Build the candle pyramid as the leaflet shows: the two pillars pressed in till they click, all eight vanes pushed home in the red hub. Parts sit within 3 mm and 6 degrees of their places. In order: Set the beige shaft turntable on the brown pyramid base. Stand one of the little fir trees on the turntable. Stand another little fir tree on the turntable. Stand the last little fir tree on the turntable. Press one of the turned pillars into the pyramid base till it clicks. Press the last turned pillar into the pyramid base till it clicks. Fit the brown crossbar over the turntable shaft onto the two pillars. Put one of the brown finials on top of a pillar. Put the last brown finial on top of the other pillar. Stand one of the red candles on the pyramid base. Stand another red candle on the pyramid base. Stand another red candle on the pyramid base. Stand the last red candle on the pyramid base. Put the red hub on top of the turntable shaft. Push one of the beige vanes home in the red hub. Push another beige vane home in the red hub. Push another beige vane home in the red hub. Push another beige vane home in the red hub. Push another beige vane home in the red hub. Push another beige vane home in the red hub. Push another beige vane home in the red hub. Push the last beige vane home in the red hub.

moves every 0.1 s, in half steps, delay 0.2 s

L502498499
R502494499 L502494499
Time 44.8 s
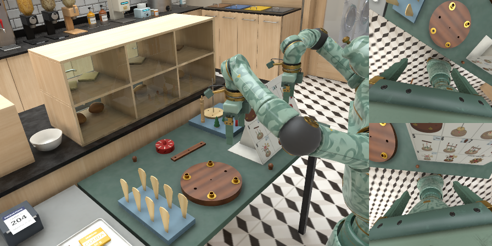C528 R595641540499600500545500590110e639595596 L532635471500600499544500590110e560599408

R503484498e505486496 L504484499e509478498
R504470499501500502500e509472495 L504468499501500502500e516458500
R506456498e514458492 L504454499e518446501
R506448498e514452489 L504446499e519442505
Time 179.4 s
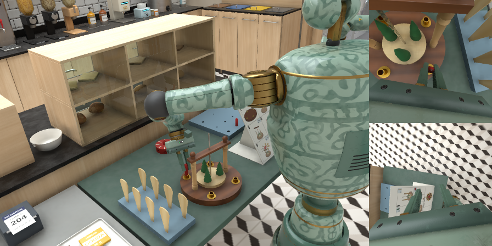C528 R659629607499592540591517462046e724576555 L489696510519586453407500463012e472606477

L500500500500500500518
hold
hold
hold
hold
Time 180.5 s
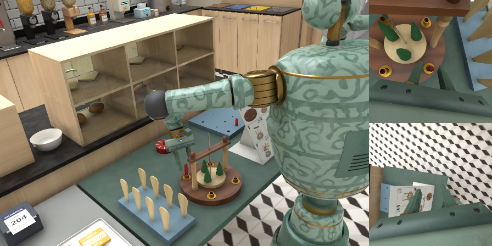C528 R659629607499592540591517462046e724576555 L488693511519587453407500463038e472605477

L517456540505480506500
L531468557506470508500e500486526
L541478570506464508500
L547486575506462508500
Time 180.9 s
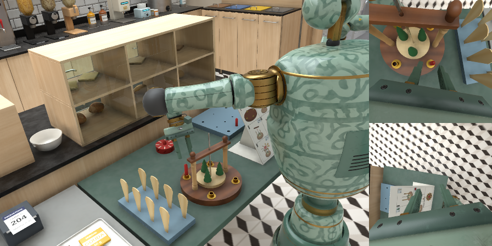C528 R659629607499592540591518462046e724576555 L489682516520588457410498456038e472602476

L550490575508462507500
L549494574507464505500
L549496574507464505500
L550498575507462505500
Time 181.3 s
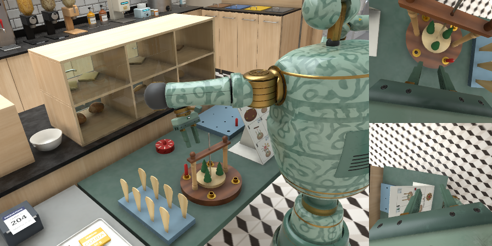C528 R659629607499592540591517462046e724576555 L499679532525591467425496434038e472601484

L550500575507462502500
L550502575507462502500
L550502575506462501500
L552502574506462501500
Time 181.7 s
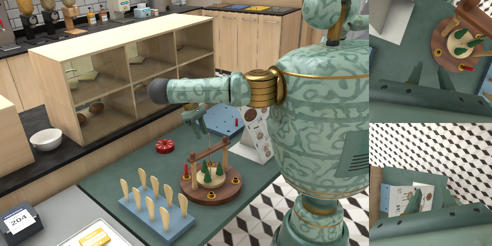C528 R659629607499592540591517462046e724576555 L509679547529593478445497416038e475601495

L550502572504462499500e520500548
L550504572506462498500e522500547
L550504575506462498500
L552506574505460496500
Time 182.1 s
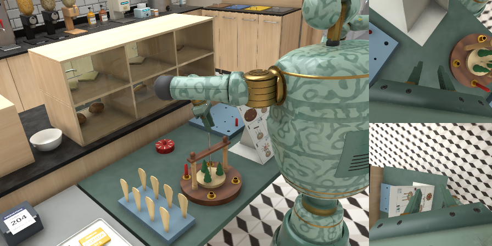C528 R659629607499592540591517462046e724576555 L521679565533594490473499404038e480602508

L550506575503460495500
L550508572503462495500
L550508572503464495500
L550510572504462492500
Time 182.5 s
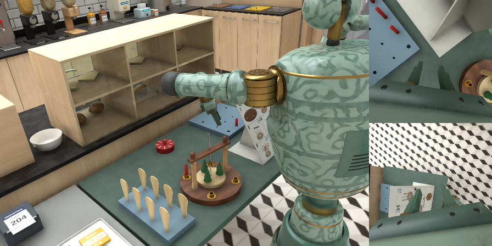C528 R659629607499592540591517462046e724576555 L531681581537593502501502400038e486604518

L549512574504462492500e538510541
L550514572503462490500e542512543
L549516571504464489500e544516542
L544520565503466490500
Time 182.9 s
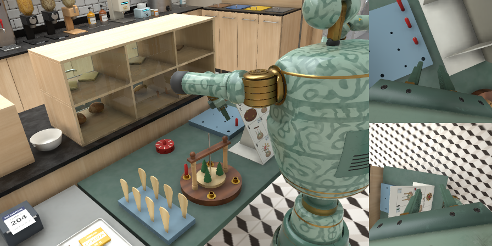C528 R659629607499592540591517462046e724576555 L540683594539591512525502403038e492606525

L541522557503470490500
L531526542502478493500
L518526526502488496500
L509516511502494499500
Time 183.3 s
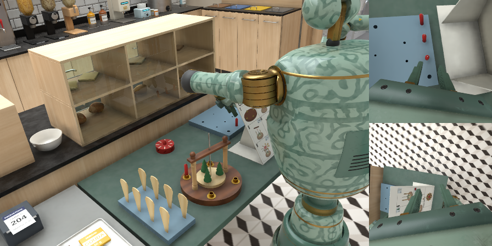C528 R659629607499592540591517462046e724576555 L551687609542587524549500413038e504612535

L502506503
hold
L499500498
L500502500
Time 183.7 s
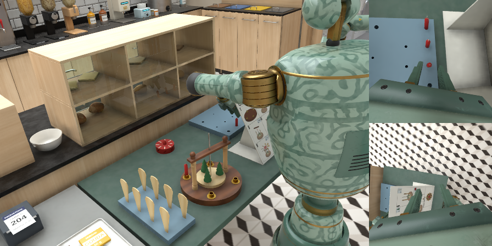C528 R659629607499592540591517462046e724576555 L553690611542587526553500415038e506613535

L501512502
L505526503
L509538505
L511544507
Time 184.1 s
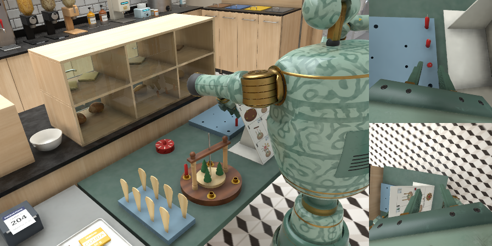C528 R659629607499592540591518462046e724576555 L553692612542587526553500415038e506614536

L509542505
L508534504
L504518502
L502506499
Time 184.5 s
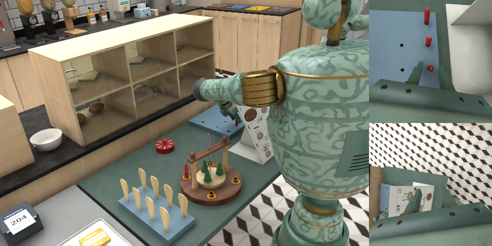C528 R659629607499592540591517462046e724576555 L555700613542587526553500415038e511621537

hold
hold
hold
hold
L500498500500500500462
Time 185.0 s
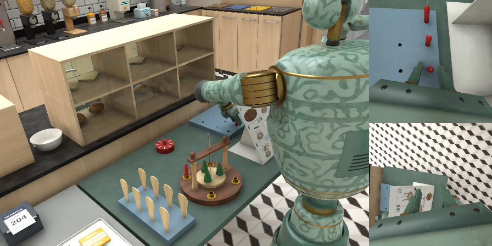C528 R659629607499592540591518462046e724576555 L555702613542587526553500415038e513622537

hold
hold
hold
hold
hold
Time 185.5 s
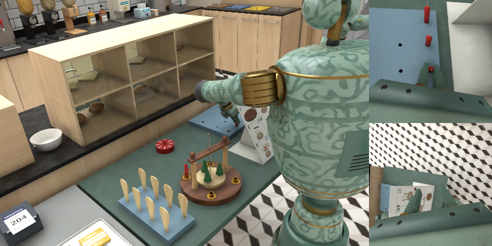C528 R659629607499592540591518462046e724576555 L555702613542587526553500415012e513622537

L500482500
L500464500
L500442500e478458502
L499432496500504500500e476450502
L494426489500514503500
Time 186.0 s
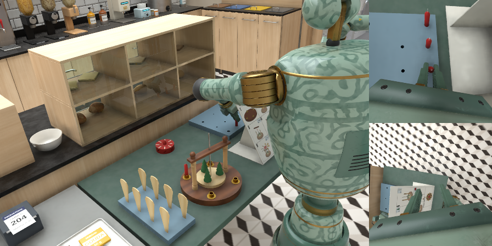C528 R659629607499592540591518462046e724576555 L555696613542587526553501415012e510618537

L488434476498526507500
L479444458497532510500
L470454440497536510500
L463468428498538507500
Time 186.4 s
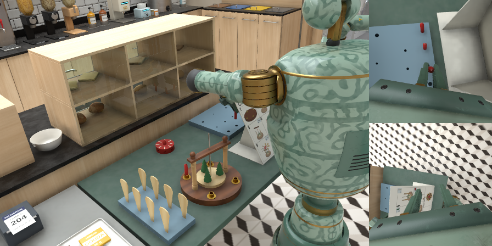C528 R659629607499592540591518462046e724576555 L554683610541588521542502409012e506610536

L460478424497538505500
L459488420497540505500e457484462
L459492420497540505500
L459496420497538505500
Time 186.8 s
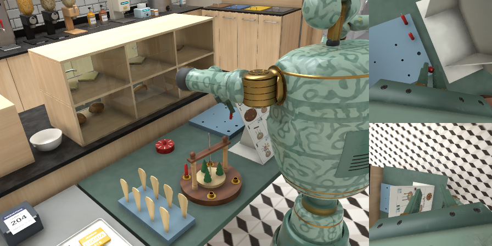C528 R659629607499592540591518462046e724576555 L546677596541591510517503402012e496605529

L459500420495538504500
L458502418497540502500
L458504418496540501500
L459506420494540499500
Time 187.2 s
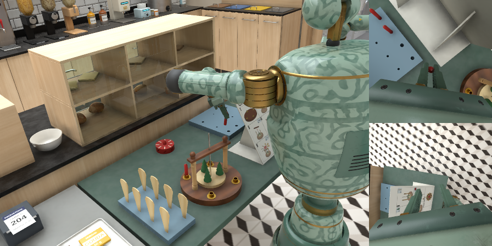C528 R659629607499592540591518462046e724576555 L536677577538592496486501401012e486603518

L459510420494540499500
L459510420496538498500
L459510420495538497500e479498458
L461514419495540497500e481498457
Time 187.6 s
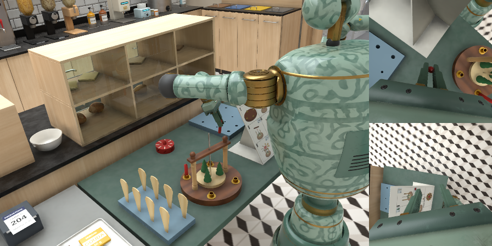C528 R659629607499592540591518462046e724576555 L529678563536592484463499407012e481604511

L461516419495540494500e483500460
L461518419495538494500e483506457
L463520422495536494500
L470524427494534492500
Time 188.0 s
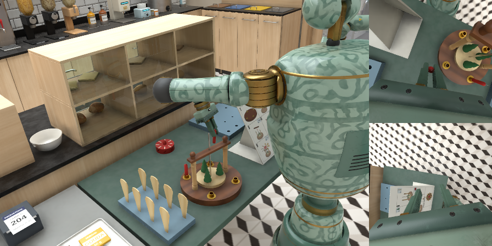C528 R659629607499592540591518462046e724576555 L521681547534590472439498421012e477604501

L474526436494532492500
L484528451496522495500
L494526467498512497500
L499516483499506498500
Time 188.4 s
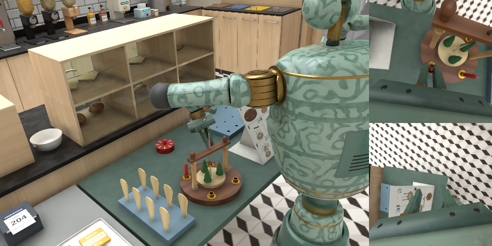C528 R659629607499592540591518462046e724576555 L515686532531587461422499437012e475606494

hold
hold
hold
L501504502
L501510502503498500500
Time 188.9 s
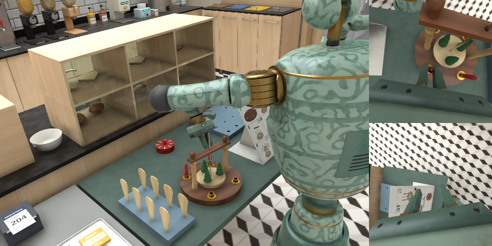C528 R659629607499592540591518462046e724576555 L514689529530586459420500440012e475607492

L500512500
L499514498
L499516498
L500518500
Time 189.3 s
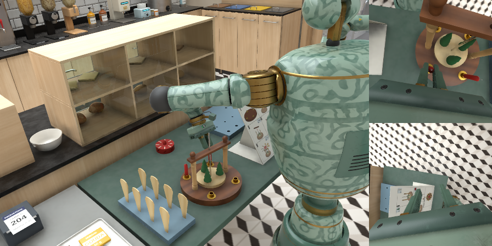C528 R659629607499592540591518462046e724576555 L514691529530587461420500440012e475608492

L501520502
L500520500
L500512500
hold
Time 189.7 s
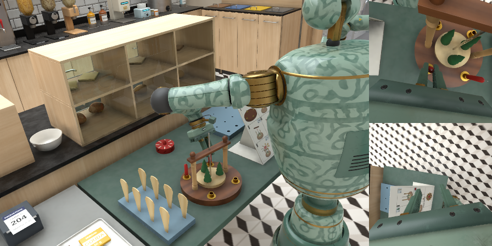C528 R659629607499592540591518462046e724576555 L514694529530587461420500440012e475610493

hold
L500500500500500500518
hold
hold
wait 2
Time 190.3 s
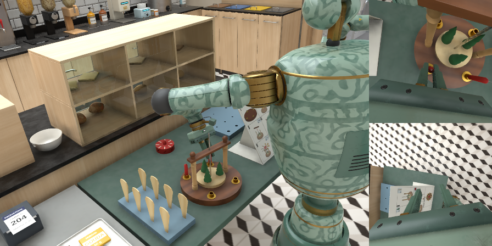C528 R659629607499592540591518462046e724576555 L514696529530587460420500440012e476611494

hold
hold
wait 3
L498484504
L493468508
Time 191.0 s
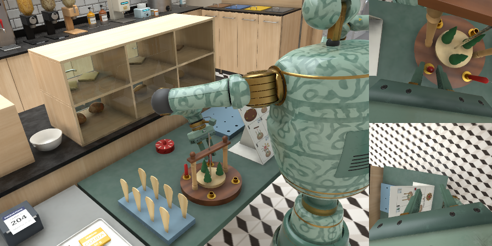C528 R659629607499592540591518462046e724576555 L514696530530587460420500440030e476611494

L492450512
L492440512501498502500
L492444512501488507500
L489456512498476514500
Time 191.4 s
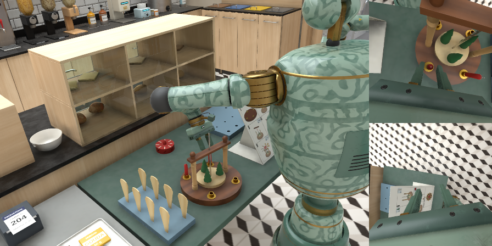C528 R659629607499592540591518462046e724576555 L513690531530587461420500440030e475608493

L487462513498470517500e495472491
L487462516498466517500
L485462517498466517500
L483464517498466517500
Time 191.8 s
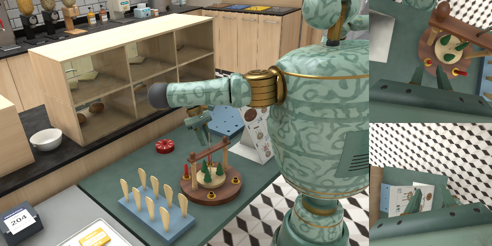C528 R659629607499592540591518462046e724576555 L511680534528589465430494429030e474603490

L479464519501464517500
L478466520501464517500
L478466520500464516500
L478466520501464514500
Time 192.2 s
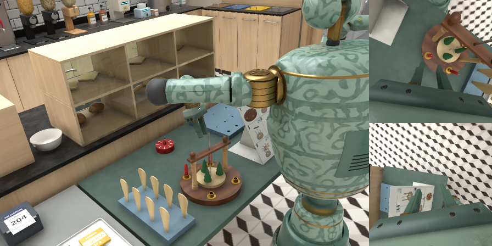C528 R659629607499592540591517462046e724576555 L507672538524593473455486412030e473598488

L477466519503464513500
L477466519503464513500
L476466522503464513500
L476466522502464512500
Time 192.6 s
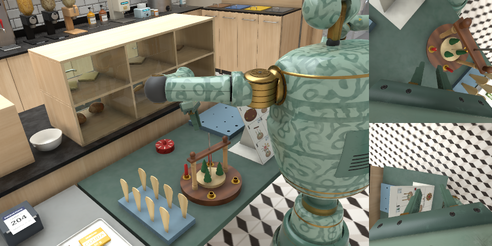C528 R659629607499592540591518462046e724576555 L503666542521595479478483404030e472595486

L478466520502464512500
L478466520503464510500
L478464520503462510500
L478464520503462510500
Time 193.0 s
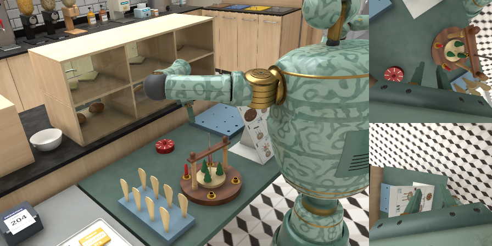C528 R659629607499592540591517462046e724576555 L497658547517598486509485402030e472592485

L478466520505462509500
L478464520506462508500
L477464519506462508500e500482497
L478464517506464508500
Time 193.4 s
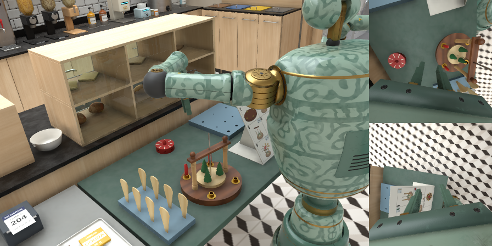C528 R659629607499592540591518462046e724576555 L493651551513599492533488406030e472590484

L479464519505464506500
L479464519505462506500
L479466519507464505500
L483468517507468505500
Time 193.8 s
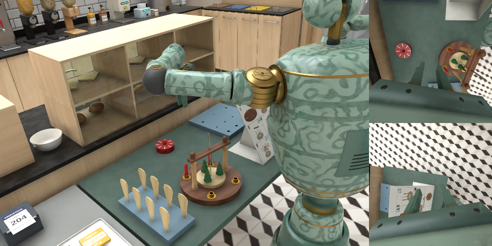C528 R659629607499592540591517462046e724576555 L488644555509600500557494418030e473587484

L484472512505476503500
L488476510504484502500
L492486506503492500500
L497494502500496500500
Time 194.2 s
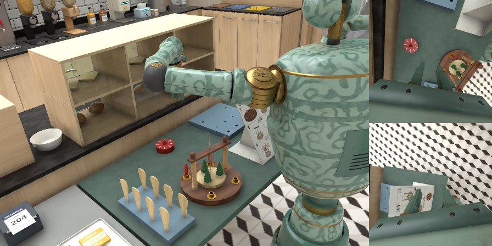C528 R659629607499592540591517462046e724576555 L484637559505600506575500434030e473585484

L500498500
hold
hold
B500501505
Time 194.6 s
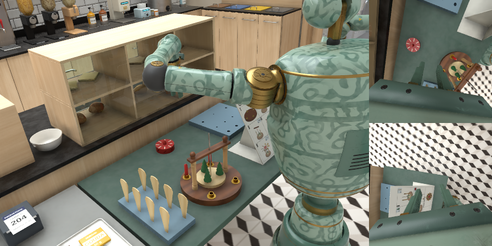C528 R659629607499592540591518462046e724576555 L483636560505600506578500437030e473584484

B500503513
B500505523
B500506533
B500508543
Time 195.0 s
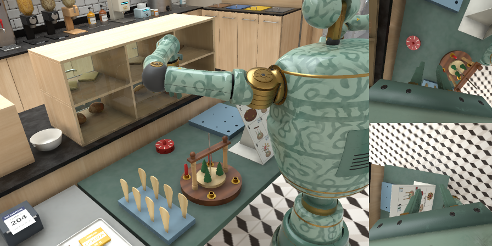C528 R653629608498592540592518465046e720576558 L480636555505600506580500440030e472584479

B500510551
B499511558
B499512565
B499513572
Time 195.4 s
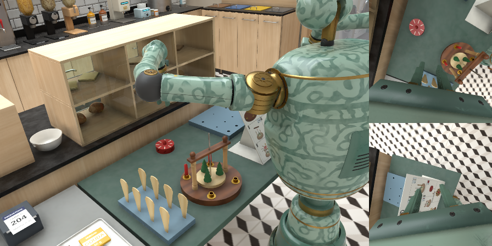C528 R634629611493592540596518477046e709576568 L468636538504600507586500449030e469584465

B500514577
B500515581
B499516583
B499517585
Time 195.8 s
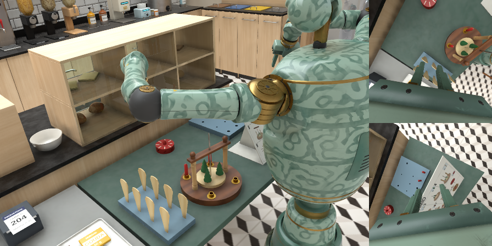C528 R600629611485592537598517497046e683576584 L453636504502600508595500469030e470584434

B499516584
B499516584
B499515581
B499515578
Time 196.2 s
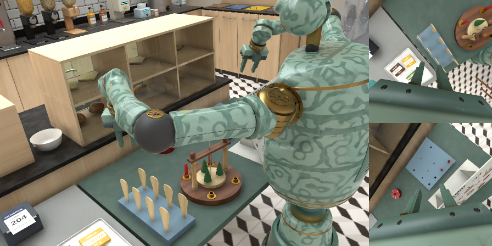C528 R556629600475592532595517524046e640576597 L444636457500600508600500496030e481584390

B499514573
B500513567
B500512561
B500510552
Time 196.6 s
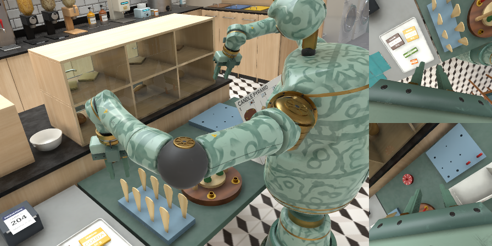C528 R525629583469592526588517544046e608576598 L447636419499600508598500517030e497584362

B499508545
B500507536
B500505526
B500503516
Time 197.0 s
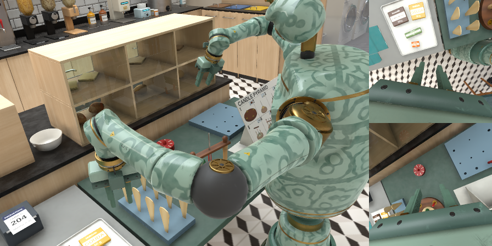C528 R510629570466592522582517555046e591576596 L452636398498600508596500529030e507584349

hold
hold
hold
hold
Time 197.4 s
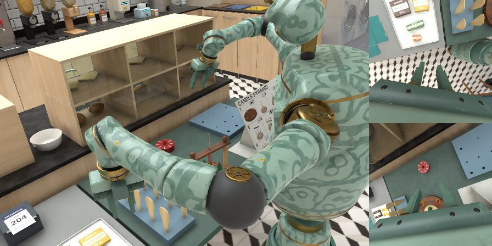C528 R505629566465592520580517558046e584576594 L454636392497600508594500533030e513584344

hold
R510508510499508498492
R523518522496516495500
R536532535494524492500
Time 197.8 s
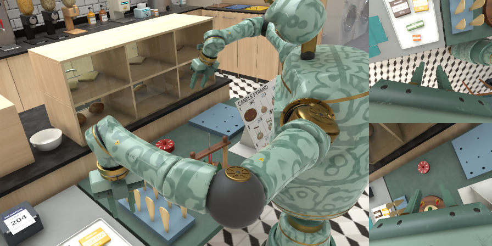C528 R506629567466592521581517556046e584576595 L454636392497600508594500533030e513584344

R546540545493532491500
R550546550493538491500
R553546550494540489500
R553546550494540489500
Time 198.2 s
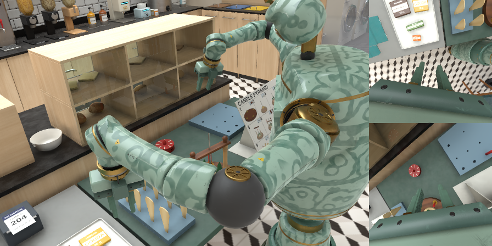C528 R513636574475594522590515540038e589580596 L454636392497600508594500533030e513584344

R551546551497538490500
R552546548497538490500
R552546548500540490500
R552546548501540492500
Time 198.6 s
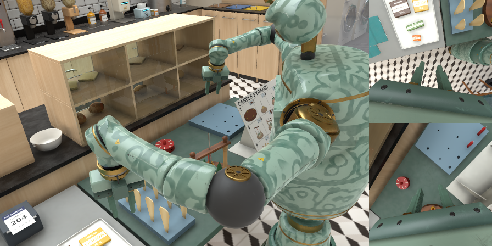C528 R525648586490597523599508509038e598587597 L454636392497600508594500533030e513584344

R553546550503540490500
R550546550503540490500
R552548548503540490500
R552546548505538491500
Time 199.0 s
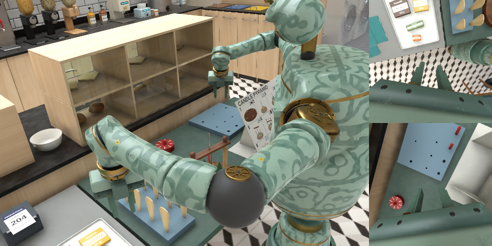C528 R536657596503597524598502480038e603592597 L454636392497600508594500533030e513584344

R552546548505538491500
R552546548508538491500
R550548547508538491500
R549548545511538491500
